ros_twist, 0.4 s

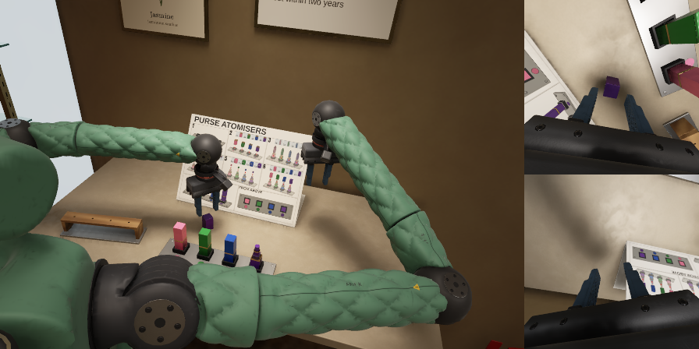R 529 -665 1032, 0 0 -100, 0 100 0, 40. L 553 -337 926, 0 0 -100, -42 91 0, 45. Base. Camera -342 -317 1638, 82 -17 -54, -16 -99 6

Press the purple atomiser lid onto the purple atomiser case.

right_twist: {linear: {x: 0.000, y: 0.000, z: 0.000}, angular: {x: 0.00, y: 0.00, z: 0.00}}
right_gripper: {position: 0.040}
left_twist: {linear: {x: 0.001, y: -0.001, z: -0.074}, angular: {x: 0.00, y: 0.00, z: 0.02}}
left_gripper: {position: 0.045}
cmd_vel: {linear: {x: 0.000, y: 0.000}, angular: {z: 0.000}}
